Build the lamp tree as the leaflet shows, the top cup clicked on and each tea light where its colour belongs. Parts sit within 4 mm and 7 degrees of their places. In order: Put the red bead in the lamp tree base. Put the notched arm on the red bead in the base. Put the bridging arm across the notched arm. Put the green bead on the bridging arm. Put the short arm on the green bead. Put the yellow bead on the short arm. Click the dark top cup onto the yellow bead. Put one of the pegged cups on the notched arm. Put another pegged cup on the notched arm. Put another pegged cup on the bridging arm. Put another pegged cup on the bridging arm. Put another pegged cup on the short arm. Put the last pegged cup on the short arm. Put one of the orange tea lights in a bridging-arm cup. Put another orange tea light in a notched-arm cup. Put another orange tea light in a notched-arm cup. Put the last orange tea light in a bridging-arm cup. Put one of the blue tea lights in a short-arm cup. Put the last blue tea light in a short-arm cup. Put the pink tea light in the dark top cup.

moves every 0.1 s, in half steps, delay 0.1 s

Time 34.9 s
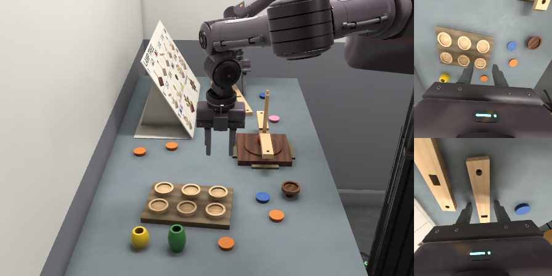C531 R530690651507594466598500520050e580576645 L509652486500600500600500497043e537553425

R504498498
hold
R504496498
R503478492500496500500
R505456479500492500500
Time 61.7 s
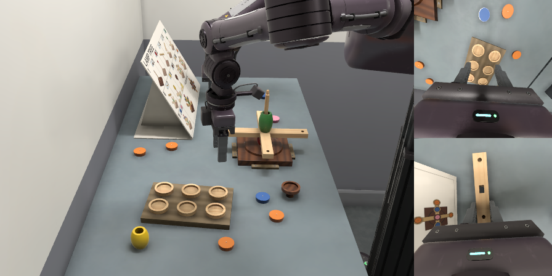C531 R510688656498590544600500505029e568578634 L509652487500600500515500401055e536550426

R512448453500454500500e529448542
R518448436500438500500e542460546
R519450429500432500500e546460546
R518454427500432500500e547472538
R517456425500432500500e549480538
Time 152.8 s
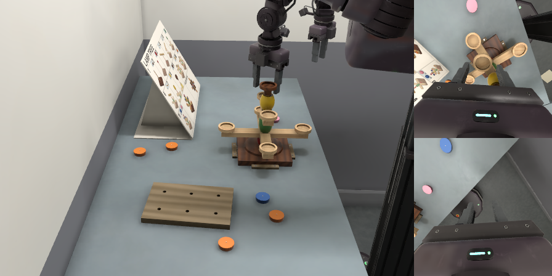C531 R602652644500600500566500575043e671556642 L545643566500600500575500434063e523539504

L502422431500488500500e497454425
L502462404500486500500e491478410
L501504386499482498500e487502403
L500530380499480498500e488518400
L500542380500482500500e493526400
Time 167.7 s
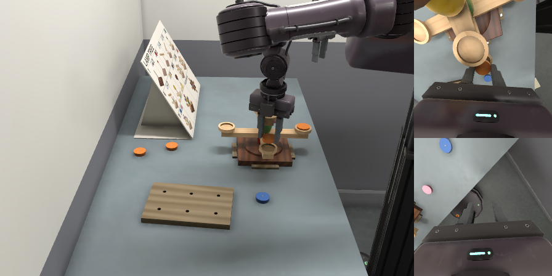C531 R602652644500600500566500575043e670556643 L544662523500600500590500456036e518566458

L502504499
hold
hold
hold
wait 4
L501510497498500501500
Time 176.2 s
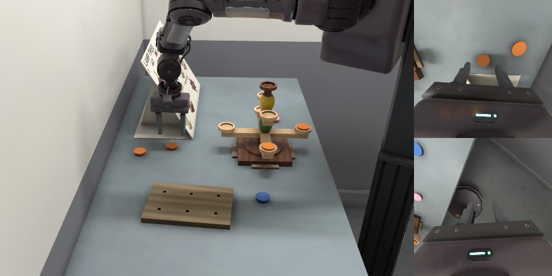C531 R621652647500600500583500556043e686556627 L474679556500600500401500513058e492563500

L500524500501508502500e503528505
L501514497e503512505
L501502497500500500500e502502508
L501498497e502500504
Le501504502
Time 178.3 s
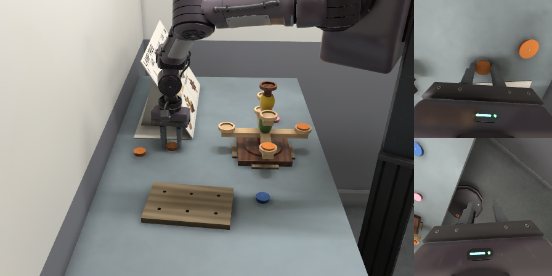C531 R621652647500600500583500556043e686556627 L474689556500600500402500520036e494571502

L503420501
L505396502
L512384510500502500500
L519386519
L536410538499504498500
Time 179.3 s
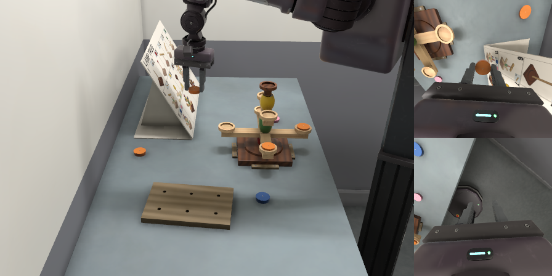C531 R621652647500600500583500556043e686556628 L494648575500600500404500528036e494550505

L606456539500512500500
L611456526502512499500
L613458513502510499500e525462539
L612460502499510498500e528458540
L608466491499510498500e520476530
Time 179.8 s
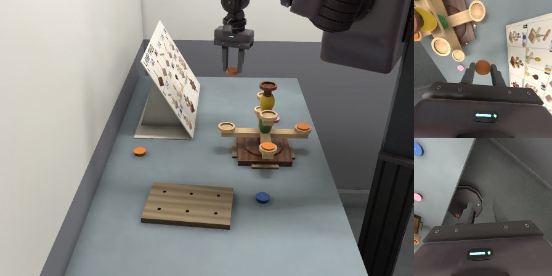C531 R620651647500600500583500556043e686556627 L524637583499600500407499538036e500542517

L598478485500510500500e514498527
L573522484500506500500e507528530
L550568487499504498500e504548534
L529594491
L513598495
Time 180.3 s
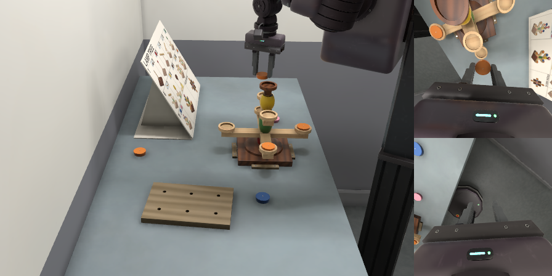C531 R621651647500600500583500556043e686556628 L544643580500600499410500544036e503544525

L507584496
L503566496503502501500
L503548496
L500532496
L501514497
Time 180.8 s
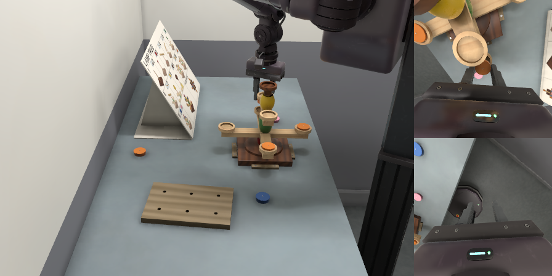C531 R621651647500600500583500556043e686556628 L546662580500600500411500545036e504556530

hold
hold
hold
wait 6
L500510496
L499520494502498499500
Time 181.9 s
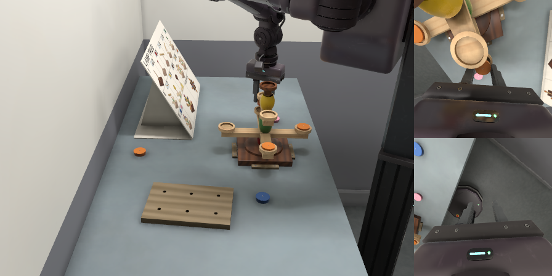C531 R621652647500600500583500556043e686556628 L546663580500600500411500545036e504558530

L500518496
L498510496
L501508497
L501508497
L501506497
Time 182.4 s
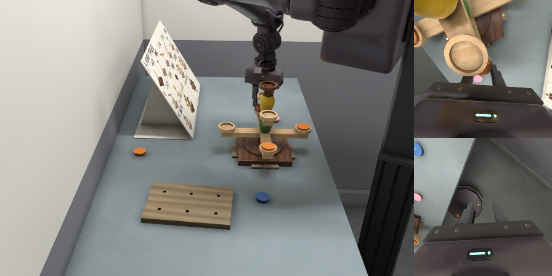C531 R620651647500600500583500556043e686556628 L545667580500600501410500544036e504560530

L501504497500500500515
L501502497
hold
hold
hold
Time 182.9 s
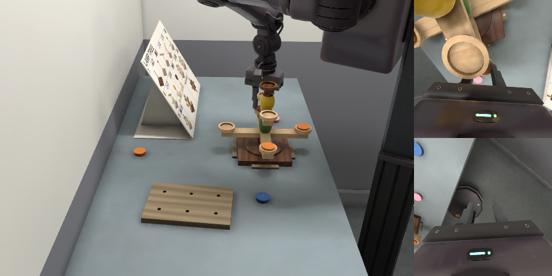C531 R621652647500600500583500556043e686556628 L545669580500600501410500544036e504561530

hold
hold
hold
L501476497
L499448498
L493416495
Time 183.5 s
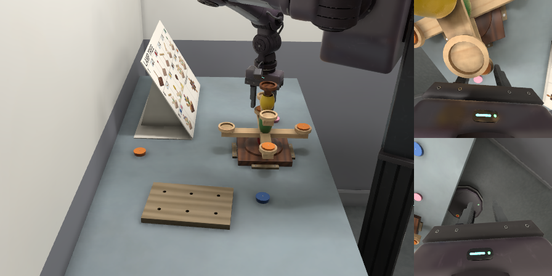C531 R621652647500600500583500556043e686556628 L545667580500600501410500544051e504560530

L485396492500498500507
L463404485500494500500
L441428479500492500500
L415472472500490500500
L396514466500486500500e477496440
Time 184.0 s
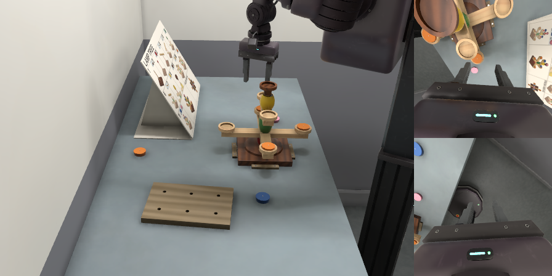C531 R621652647500600500583500556043e686556628 L537644577500600501409500541058e500546519

L387536462499484498500
L388538459500484500500
L390540454500484500500
L391542451498484501500
L393544447498482501500
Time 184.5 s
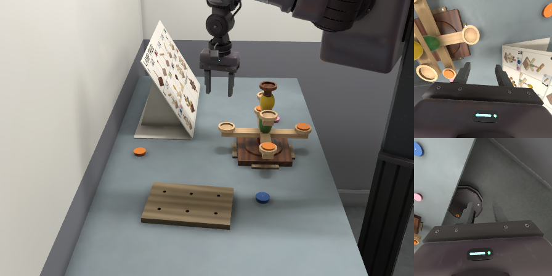C531 R620652647500600500583500556043e686556628 L507652568501600501404501527058e494548502

L396546444501482502500
L399546440501480502500
L403548436500480500500
L407550431501480502500
L413554428501478502500
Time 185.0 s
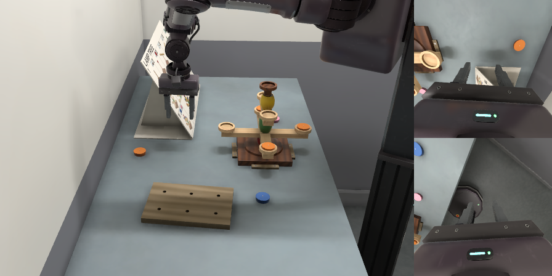C531 R620651647500600500583500556043e686556627 L478665553501600500400501509058e492555491

L425560431500480500500
L441562443498484501500e502550495
L457554475499490503500e501548515
L466542509e503536541
L465522536
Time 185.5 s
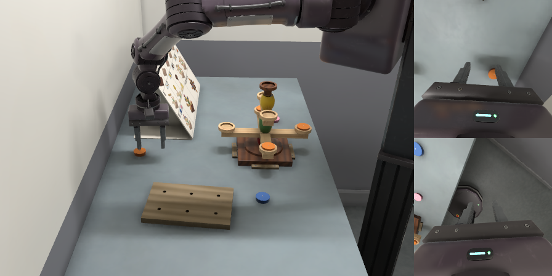C531 R620651647500600500583500556043e686556627 L459681538500600500400500493058e492566488

L460506544
L467498536
L478498523
L489498510
hold
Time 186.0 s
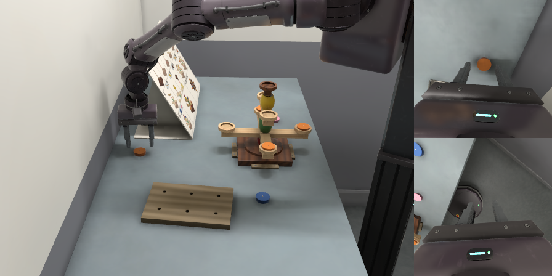C531 R620652647500600500583500556043e687556627 L450684548500600500400500493058e494572503

hold
hold
hold
L501514497
L503526496502500499500
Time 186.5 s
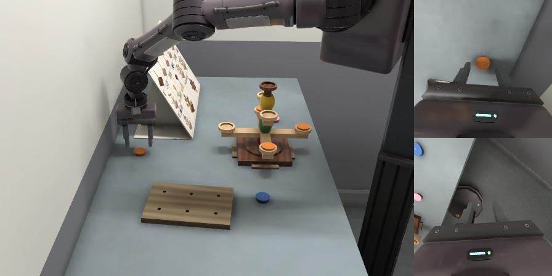C531 R621651647500600500583500556043e687556627 L450684548500600500400500493058e494572503

L504528495
L503520496500500500476e510530511
L501510497
L502504495
hold
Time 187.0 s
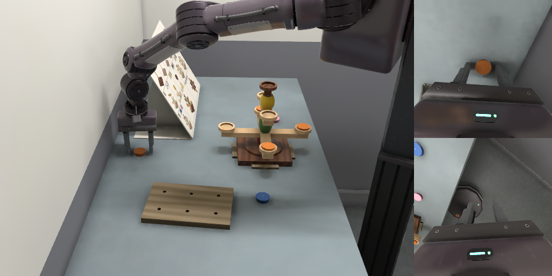C531 R620651647500600500583500556043e686555627 L450690548500600500400500493058e496578505

hold
hold
L501498497500500500496
hold
L503496496
L509488491
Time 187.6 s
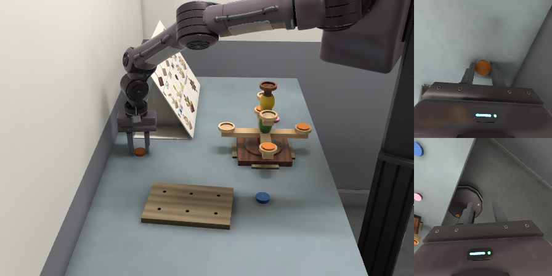C531 R621652647500600500583500556043e686556627 L450690548500600500400500493036e496578505

L518482482
L534486462
L547490448
L549482456
L548466475
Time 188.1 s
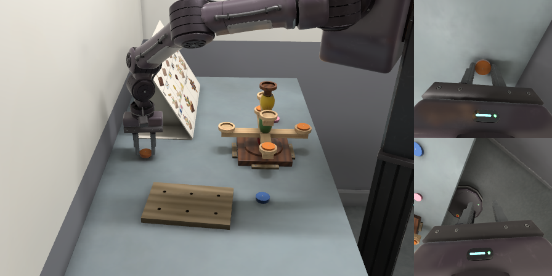C531 R620652647500600500583500556043e686556627 L456687541500600500400500493036e493573492

L564454498
L584446517
L600442527
L610442528
L612442529e498474501
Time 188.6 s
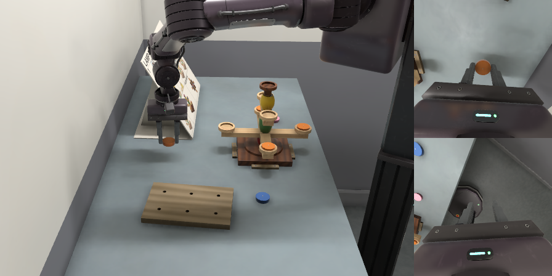C531 R620652647500600500583500556043e686556628 L476675541500600500400500493036e492565480

L610446528
R501498497 L607454528
L601462529
L587478524
L570494517
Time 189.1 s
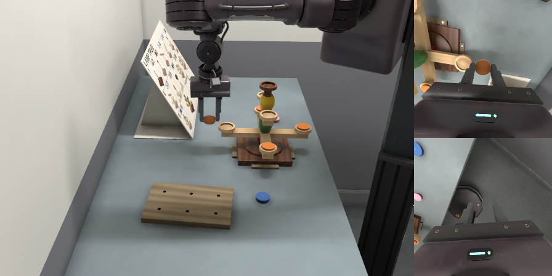C531 R621651647500600500583500556043e686556627 L506661549500600500400500493036e492561484

L545512508
L519520501
L506514499
L501504497
hold
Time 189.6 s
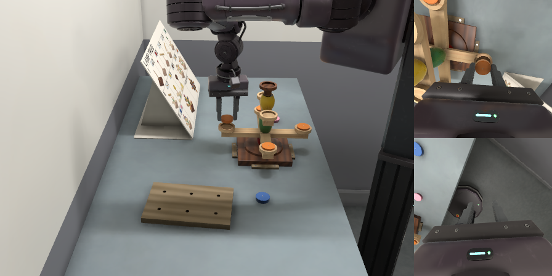C531 R621651647500600500583500556043e686556627 L516663552500600500400500493036e492563490

hold
hold
hold
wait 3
L501510497504500500500
L501520497507500501500
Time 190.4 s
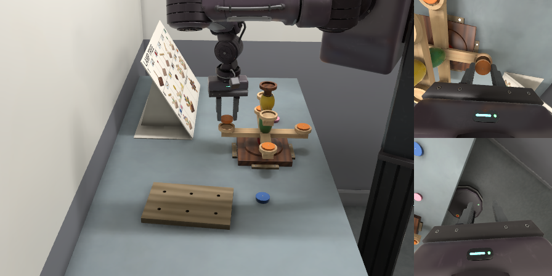C531 R621651647500600500583500556043e686556627 L516664552500600500400500493036e492563490

L501518497
L501510497
L501508497
L501508497
L501508497
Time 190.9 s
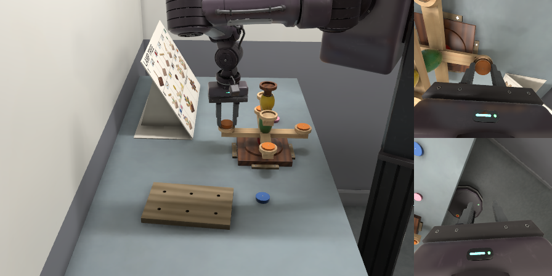C531 R621651647500600500583500556043e686556627 L516668552500600503400500493036e492566488

L501506497500500500515
hold
hold
hold
hold
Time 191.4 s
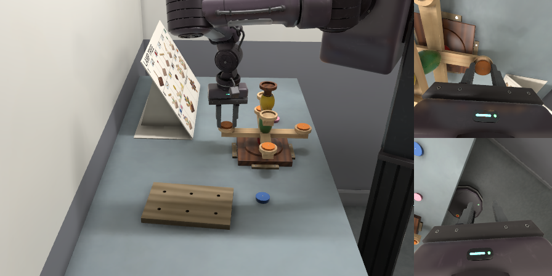C531 R621651647500600500583500556043e686556627 L516669552500600503400500493037e492567489

hold
hold
hold
L499482494
L498466483500498500507
L492476455500494500500
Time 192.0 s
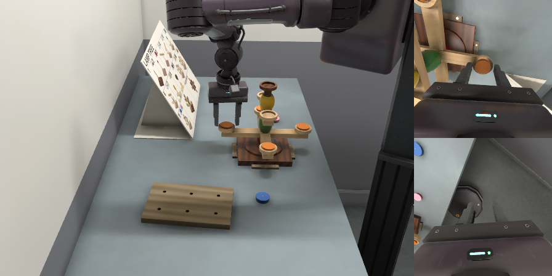C531 R621652647500600500583500556043e686556627 L516666552500600503400500493051e492566488

L487498423500492500500e507488427
L489518397500488500500
L499532386498486501500
L517538385497486499500
L535536389497486499500
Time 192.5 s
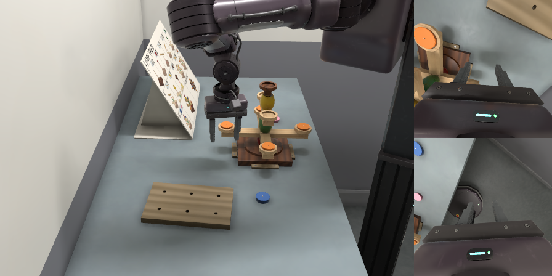C531 R621651647500600500583500556043e686555628 L514669528500600502401500483058e495564467

L552534396500486500500
L564532403500488500500e560520403
L570528414498490501500e564524415
L569526425498490501500
L559522440500492500500
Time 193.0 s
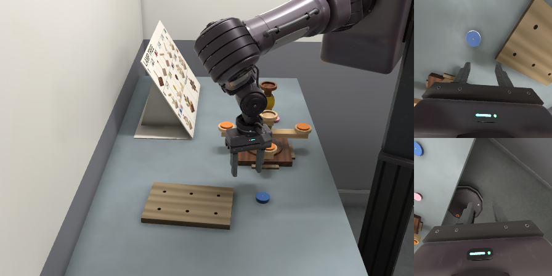C531 R621651647500600500583500556043e686556628 L529678501500600501404500472058e509569441

L546520454500494500500
L530520471
L514518484
L505512493
hold
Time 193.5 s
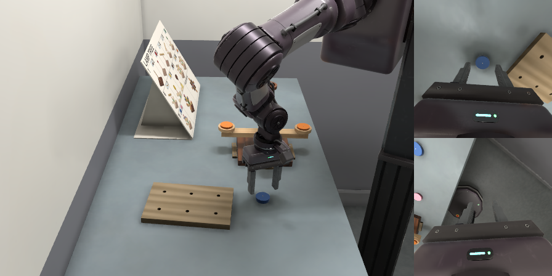C531 R620651647500600500583500556043e686556628 L538684492500600500405500468058e517569432

hold
hold
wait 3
L501500502
hold
hold
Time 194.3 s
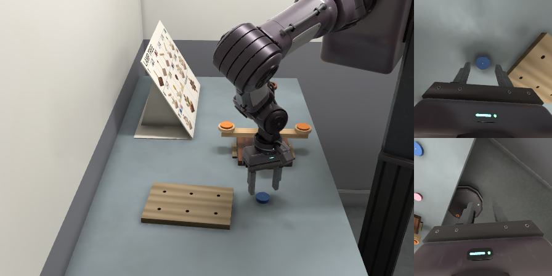C531 R621651647500600500583500556043e686556628 L538684493500600500405500468058e517570432

hold
L502514499
L503528501499498498500
L502528499e492520511
L502522499500500500476
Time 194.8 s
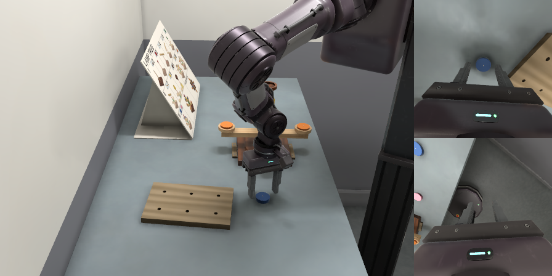C531 R621651647500600500583500556043e686556628 L538688493500600500405500468058e515571435

hold
hold
hold
L500500500
L500500500500500500495
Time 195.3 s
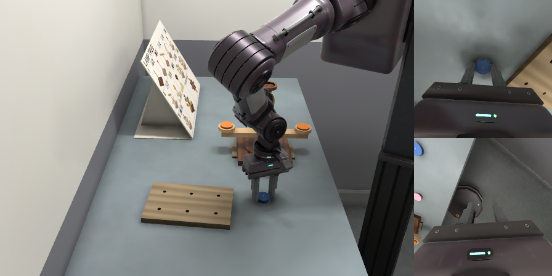C531 R621651647500600500583500556043e686556628 L538690493500600500405500468036e515573435

hold
L501500497
L501498497
L498480501
L493460508
L476440528500496500500
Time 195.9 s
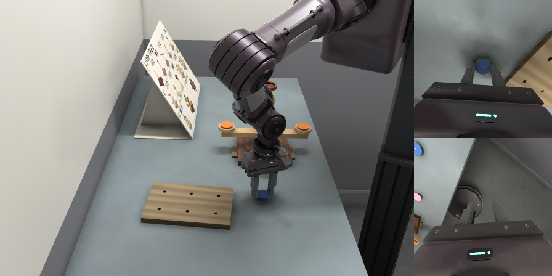C531 R620651647500600500583500556043e686556628 L538687493500600500405500468036e515573435

L457428547500494500500
L444424561500494500500
L437426569500494500500
L441428572498492501500
L446428573498492501500e446484569
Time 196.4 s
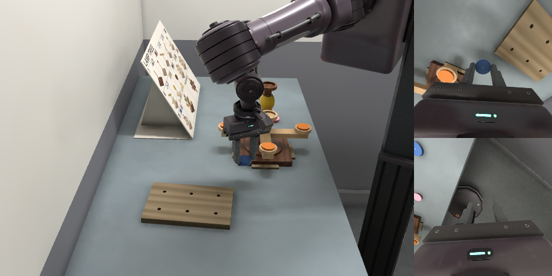C531 R620651647500600500583500556043e686556628 L524668509500600501407500463036e510570440

L458424579500492500500e446464578
L470420581500492500500e447438589
L489418583500492500500e456418597
L503418584500492500500e469402600
L520418582500492500500e485394600
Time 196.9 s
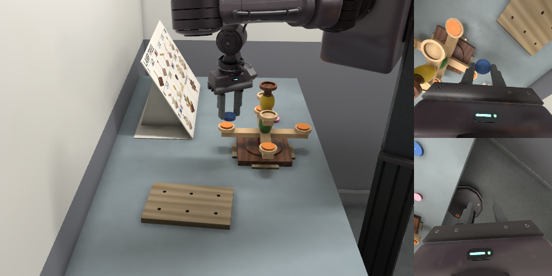C531 R620652647500600500583500556043e686556628 L516646531500600500410500456036e496557462

L535420579500492500500e501396597
L550424573500492500500e512414591
L561428570502492499500e517438584
L572438568502492499500e525440586
L575454565502492499500e531448590
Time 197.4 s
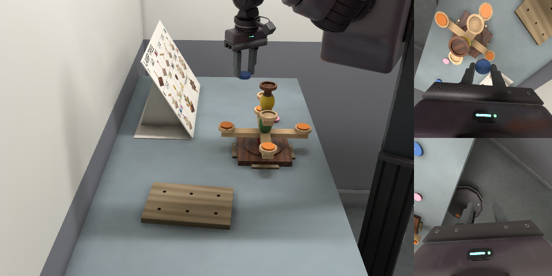C531 R621652647500600500583500556043e686556628 L529625553500600500414500449036e497532488

L569486559500494500500e523478587
L556522547500494500500e514508583
L540558533e505532574
L525580521502498499500e498546562
L513580507e496546545
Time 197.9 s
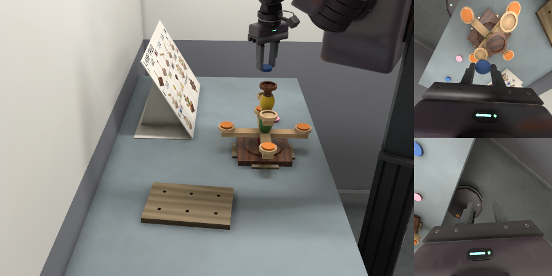C531 R621652647500600500583500556043e686556628 L544630566500600499417499445036e503529512

L506564499e498536530
L504546498
L501530497
L501514497
hold
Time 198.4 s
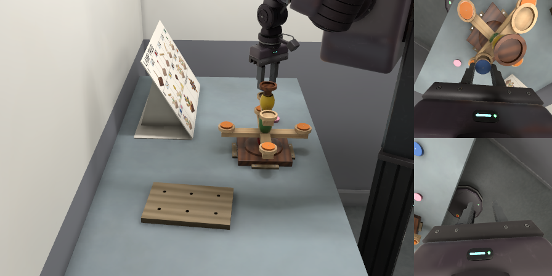C531 R621651647500600500583500556043e686556628 L545644567500600500417500444036e502538520

hold
hold
hold
L500498496
hold
L500498496
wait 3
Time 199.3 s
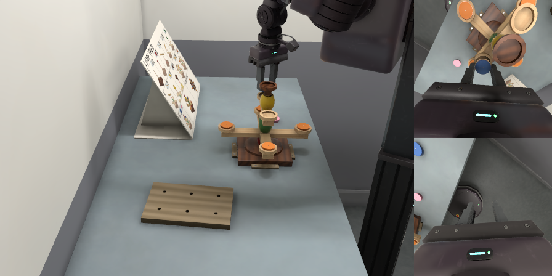C531 R621652647500600500583500556043e686556628 L545644567500600500417500444036e502538519

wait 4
L501510497
L499518498
L500516500
L501510497
L500508496
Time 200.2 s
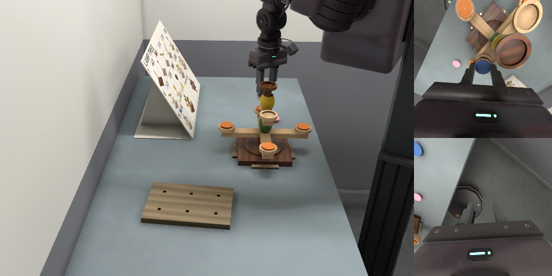C531 R621652647500600500583500556043e686556628 L545647567500600500417500444036e502540520

L501508497
L501508497
L501506497502500499515
hold
hold
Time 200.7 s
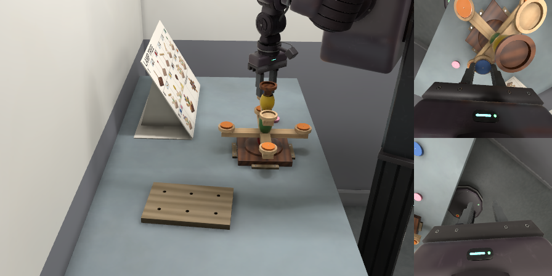C531 R621652647500600500583500556043e686556628 L545650567500600500417500444036e502541521

hold
hold
hold
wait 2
L493480495500498500500
R496500497500500500515 L479462491500494500500
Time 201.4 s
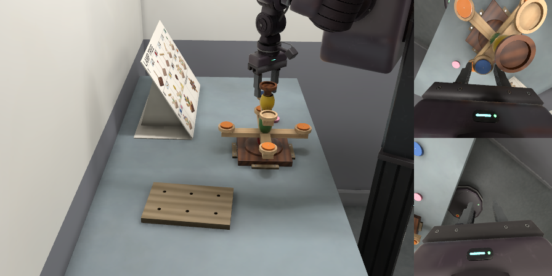C531 R621652647500600500583500556043e686556628 L545650567500600500417500444051e502541521

R480508497 L443468478501484502500
R455520496500498500500 L406484463500474500500
R423536500500496500500 L386498454500470500500e477494408
R399548501502496499500 L381506449500468500500e483498412
R387554500502496499500 L387510440500466500500e489508413
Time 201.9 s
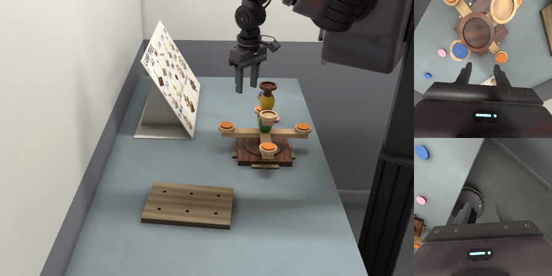C531 R611656647500600499582500557058e678558638 L527644560500600501428500431051e497537503

R386556499500496500500 L395510429500464500500e494512411
R386556499501496502500 L405510414500464500500
R388554498501496502500 L418510403500464500500e504532396
R393550498501496502500 L428510393500466500500e513540387
R399548497501496502500 L439510388498466501500e523544389
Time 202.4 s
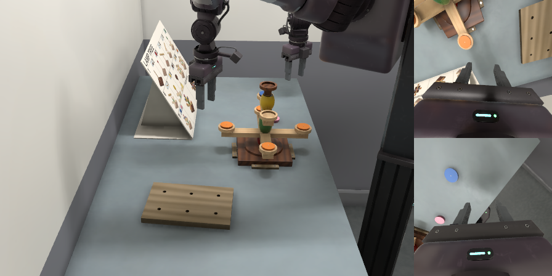C531 R580672648501600500580500560058e644567657 L498647541501600501455501411051e495542475

R415542497501496502500 L452510387498468501500
R432532499500496500500 L462508393499470503500
R454522502 L473508410501476502500
R470514500501498502500 L480508427500482500500e532528445
R487506500 L487508448498486501500e519522472
